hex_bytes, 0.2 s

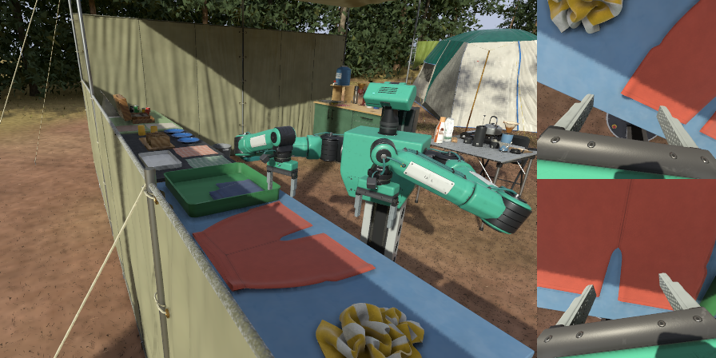R 62 466 1156, 1 100 1, -80 0 60, 95. L 336 448 902, 1 100 0, -74 0 67, 95. Base. Camera 670, 1 34 94, 100 -3 0

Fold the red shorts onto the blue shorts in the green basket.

9FC76C83B8147FC86430E7B48358538007FF8C630E800800800
